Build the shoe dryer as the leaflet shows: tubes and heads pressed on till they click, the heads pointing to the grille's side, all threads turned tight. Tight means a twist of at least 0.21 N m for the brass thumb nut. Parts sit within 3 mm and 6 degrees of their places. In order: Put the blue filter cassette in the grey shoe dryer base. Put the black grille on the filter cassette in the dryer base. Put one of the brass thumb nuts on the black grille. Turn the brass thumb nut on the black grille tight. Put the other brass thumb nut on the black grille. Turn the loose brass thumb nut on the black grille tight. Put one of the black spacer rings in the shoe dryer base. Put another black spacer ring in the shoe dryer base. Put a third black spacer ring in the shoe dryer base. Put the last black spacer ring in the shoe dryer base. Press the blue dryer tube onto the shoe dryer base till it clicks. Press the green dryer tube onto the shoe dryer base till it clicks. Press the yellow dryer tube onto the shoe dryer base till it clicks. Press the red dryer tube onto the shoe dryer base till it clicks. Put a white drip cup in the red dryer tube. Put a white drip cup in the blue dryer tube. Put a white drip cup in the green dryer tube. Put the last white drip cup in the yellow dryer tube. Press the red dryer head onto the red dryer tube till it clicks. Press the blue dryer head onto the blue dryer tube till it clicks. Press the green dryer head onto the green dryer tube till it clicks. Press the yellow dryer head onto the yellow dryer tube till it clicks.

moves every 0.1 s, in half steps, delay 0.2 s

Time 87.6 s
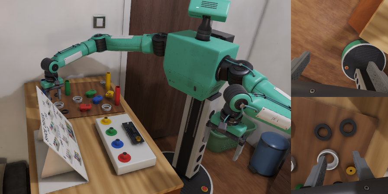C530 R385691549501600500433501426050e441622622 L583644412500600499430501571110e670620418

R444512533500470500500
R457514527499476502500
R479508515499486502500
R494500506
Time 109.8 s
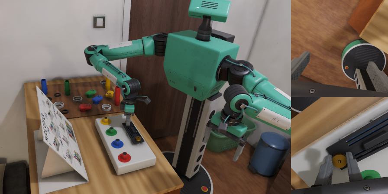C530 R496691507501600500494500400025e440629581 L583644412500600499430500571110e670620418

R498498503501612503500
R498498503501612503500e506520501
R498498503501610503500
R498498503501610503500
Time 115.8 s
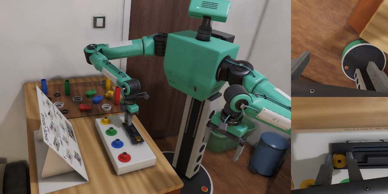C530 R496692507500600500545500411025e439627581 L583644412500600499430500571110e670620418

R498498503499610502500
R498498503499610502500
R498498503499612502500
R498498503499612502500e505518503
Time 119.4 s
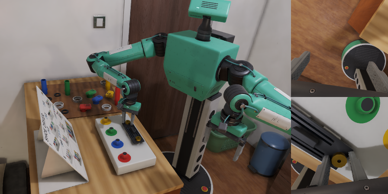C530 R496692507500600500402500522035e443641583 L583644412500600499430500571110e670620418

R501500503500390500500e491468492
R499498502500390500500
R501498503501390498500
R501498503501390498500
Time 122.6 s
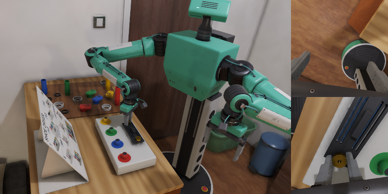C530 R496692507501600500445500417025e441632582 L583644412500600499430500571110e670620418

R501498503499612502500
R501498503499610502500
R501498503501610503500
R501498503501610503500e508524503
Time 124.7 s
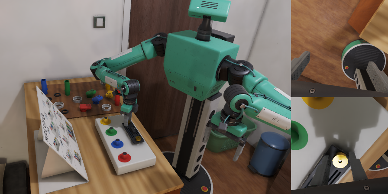C530 R496692507500600500535500594035e448653586 L583644412500600499430500571110e670620418

R501500503500456500500
R501500503500416500500
R501498503501400498500
R498498503501396498500e484464495
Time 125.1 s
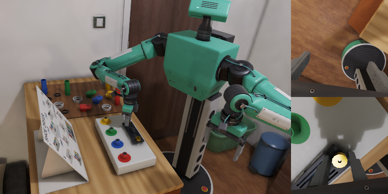C530 R496692507500600500512500599035e448652585 L583644412500600499430500571110e670620418

R498498503501396498500
R501498503500396500500
R501500503499396497500
R501498503501396498500
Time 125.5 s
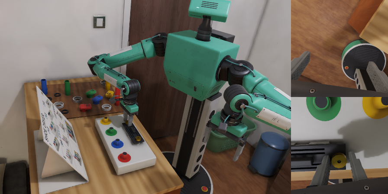C530 R496692507500600500439500579035e445645584 L583644412500600499430500571110e670620418

R501498503501398498500
R501498503498396499500
R501500503498396499500e492472495
R501498503500404500500
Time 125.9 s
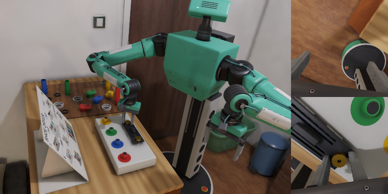C530 R496692507500600500401500513035e443640583 L583644412500600499430500571110e670620418

R499498502501440498500
hold
R499498502500498500500
R501498503499500502494
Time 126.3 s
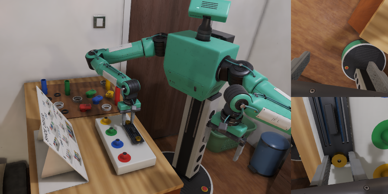C530 R496692507501600500409501458035e441636583 L583644412500600499430500571110e670620418

hold
R501498503500500500494
hold
R499498502500500500494
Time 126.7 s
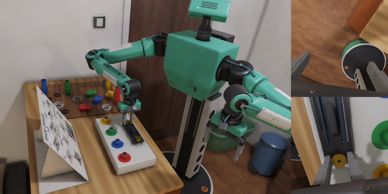C530 R496692507500600500409500457025e441635583 L583644412500600499430500571110e670620418

hold
R499498502500508500494
R499498502500542500500
R499498502499580502500
R499498502499598502500
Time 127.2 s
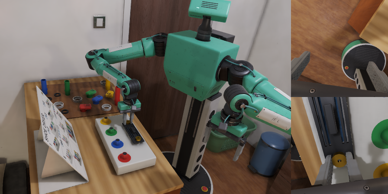C530 R496692507500600500407500463025e441636583 L583644412500600499430500571110e670620418

R499498502499600502500e508520503
R499498502499600502500
R499498502501602503500
R499498502501602503500
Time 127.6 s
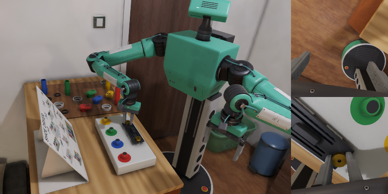C530 R496692507501600500406501533025e443640584 L583644412500600499430500571110e670620418

R499498502501600503500e507520500
R499498502499600502500
R499498502499596502500
R501498503499562502500
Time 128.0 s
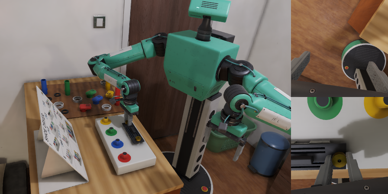C530 R496692507501600500445500584025e445645585 L583644412500600499430500571110e670620418

R501498503499524502494
R501498503500506500494
hold
hold
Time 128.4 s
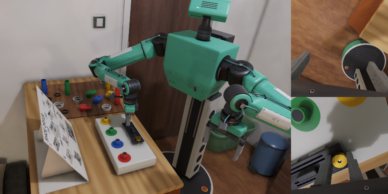C530 R496692507500600500488500599027e446649585 L583644412500600499430500571110e670620418

hold
hold
R501498503500500500511
hold
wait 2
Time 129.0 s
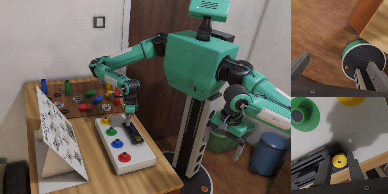C530 R496692507500600500488500599038e446649585 L583644412500600499430500571110e670620418

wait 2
R495476504500498500500
R486454508500494500500
R466460516500486500500
R448480526500478500524
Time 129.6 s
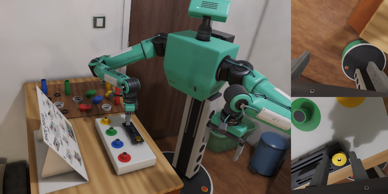C530 R495688508500600500487500599038e446648585 L583644412500600499430500571110e670620418

R430494532500470500500
R421502535500466500500
R417504538500464500500e491466570
R417504538501464498500e494466567
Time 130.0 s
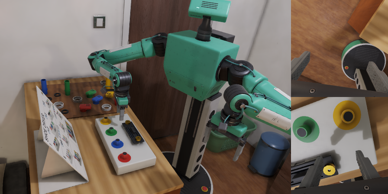C530 R482685513500600500469500595062e443642594 L583644412500600499430500571110e670620418

R418502536501464498500e497470562
R418502536500464500500
R418504536500464500500
R418506536500464500500
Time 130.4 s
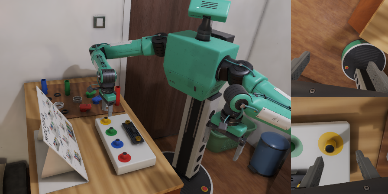C530 R466686520501600500447500585062e441635609 L583644412500600499430500571110e670620418

R418508536500464500500
R418508536500464500500
R419508534500464500500
R418510536500464500500
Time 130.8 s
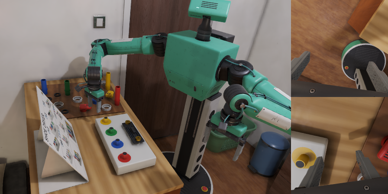C530 R448687528500600500426500568062e442630620 L583644412500600499430500571110e670620418

R418510536500464500500
R419508534500464500500
R419508534500464500500e501486510
R418510536500464500500
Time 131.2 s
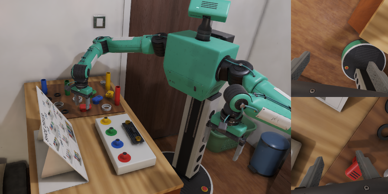C530 R427689536501600500409500542062e444628627 L583644412500600499430501571110e670620418

R419512534499464502500
R423514532499466502500
R435514528500472500500
R454512521500480500500
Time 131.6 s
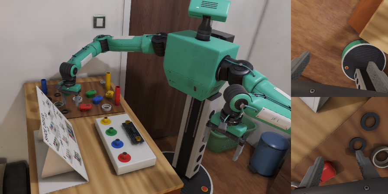C530 R409692544500600500401500516062e444626629 L583644412500600499430501571110e670620418

R476506511500488500500
hold
R502498501499500502500
hold
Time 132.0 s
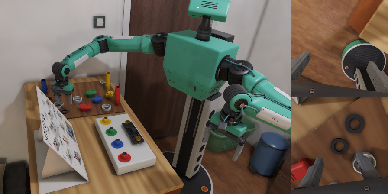C530 R400695547501600500400501503062e444626629 L583644412500600499430501571110e670620418

hold
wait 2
R503498499
R504498498
hold
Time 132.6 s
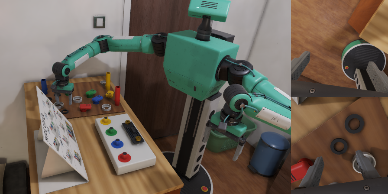C530 R400695547500600500400500504062e444626629 L583644412500600499430501571110e670620418

hold
hold
R502530501
R501560498
R501560498
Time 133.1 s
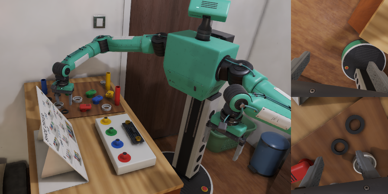C530 R401695547500600500400500504062e444626629 L583644412500600499430501571110e670620418

R500542500
R502524501
R503510502
hold
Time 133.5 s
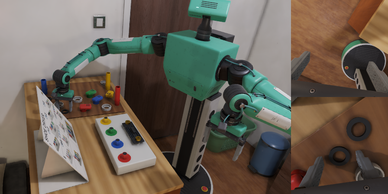C530 R400706546500600500400500504062e444631626 L583644412500600499430501571110e670620418

hold
R500498500500500500472
hold
hold
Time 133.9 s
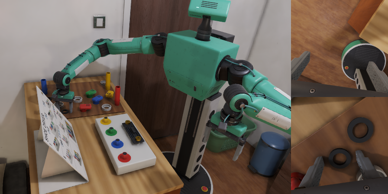C530 R401708547500600500400500504062e444631626 L583644412500600499430501571110e670620418

hold
hold
hold
R508474495500502500505
R517452487500504500500e493482496
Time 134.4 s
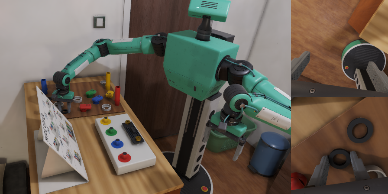C530 R400708546500600500400500504041e444631626 L583644412500600499430501571110e670620418

R537452467500510500500
R556464445500514500500
R567470431500518500500
R572472427500520500500
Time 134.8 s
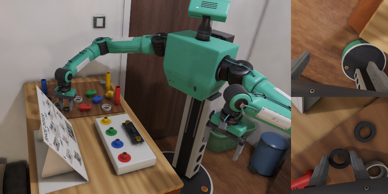C530 R406700541500600500400500509041e444629626 L583644412500600499430501571110e670620418

R576472425500520500500
R576474425500520500500e489508441
R577478426500520500500
R576484425499520502500
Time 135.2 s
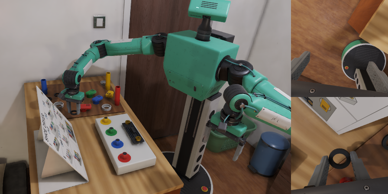C530 R422694525500600500403500524041e442631617 L583644412500600499430501571110e670620418

R576486425499520502500
R577486423500520500500
R577486423500522500500e502512414
R577486423500522500500
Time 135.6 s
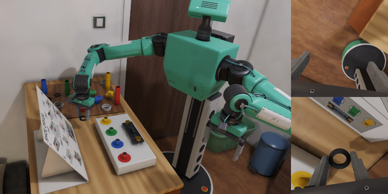C530 R438691507500600500408500538041e440634603 L583644412500600499430501571110e670620418

R576486425500520500500
R576488425500520500500
R577488423497520501500
R576486425497520501500e523506411
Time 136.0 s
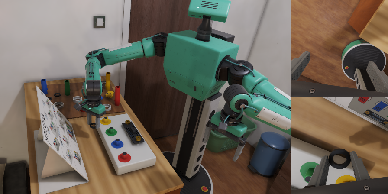C530 R455688490500600501415500553041e442637584 L583644412500600499430501571110e670620418

R576486425497520501500
R576488425500520500500
R577492426500520500500
R576492425499520502500
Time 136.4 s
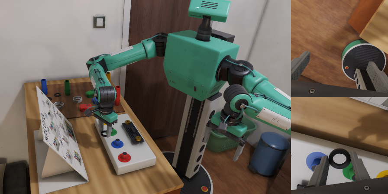C530 R472686473500600500424500565041e447639565 L583644412500600499430501571110e670620418

R575494426497520501500e549502415
R569496432498520499500e549498422
R555506447498516499500e544502438
R539516463499510502500
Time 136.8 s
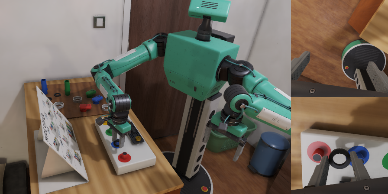C530 R488685456500600500435500576041e457640545 L583644412500600499430501571110e670620418

R520512484
R507502497498502499500
hold
hold
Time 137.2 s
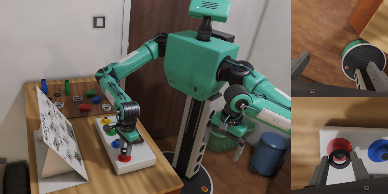C530 R496687448500600500440499580041e464641536 L583644412500600499430500571110e670620418

hold
hold
R498498503
R497498505
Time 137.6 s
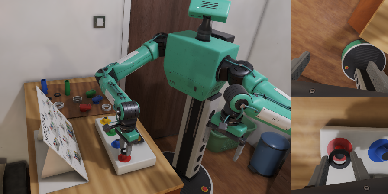C530 R496687448500600500441500580041e464641536 L583644412500600499430500571110e670620418

hold
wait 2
R501500503
R502504501
R499510502
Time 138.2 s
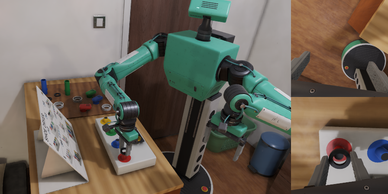C530 R495687449500600500441500580041e464641536 L583644412500600499430500571110e670620418

R499512502
R501514503
R501518503
R501522503
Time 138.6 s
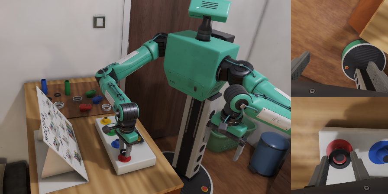C530 R495689448500600500441500580041e464642536 L583644412500600499430500571110e670620418

R501524503
R501520503
R501512503
R501506503
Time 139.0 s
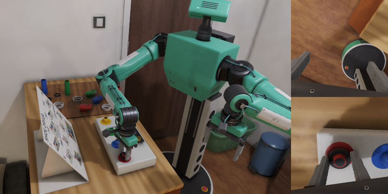C530 R495694448500600500441500580041e465644536 L583644412500600499430500571110e670620418

hold
hold
R500500504500500500513
hold
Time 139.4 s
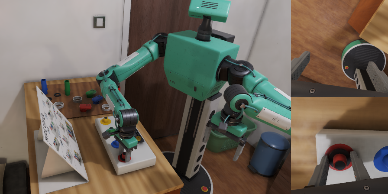C530 R495696448500600500441500580041e465645537 L583644412500600499430500571110e670620418

hold
hold
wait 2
R500468504
R496440510
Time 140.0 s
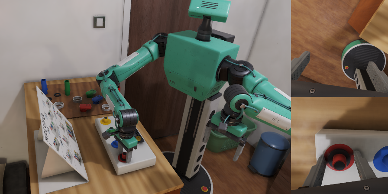C530 R495696448500600500441500580054e465645537 L583644412500600499430500571110e670620418

R489444526
R477464547500502500508e468484532
R464480572
R454488592500502500500
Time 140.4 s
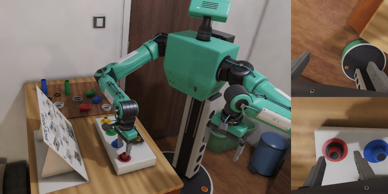C530 R494687452500600500441500581054e462642538 L583644412500600499430500571110e670620418

R447494599
R444494597502502501500
R439494594503502499500
R435494592501502498500e463488597
